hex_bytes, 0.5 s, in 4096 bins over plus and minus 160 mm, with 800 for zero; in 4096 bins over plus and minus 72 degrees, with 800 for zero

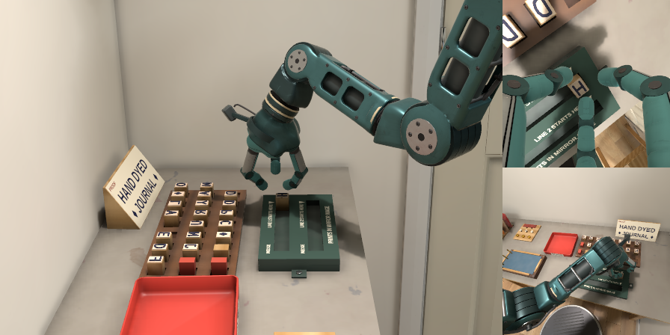R 29 528 1257, 2 92 40, 89 -20 41, 32, tips 0 -25 153, 20 12 151, -22 12 152. Camera 601, -1 37 93, 100 3 0

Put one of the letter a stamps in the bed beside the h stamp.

A6D4AD7FC7CF8697F4C4980080080080C806809800800800
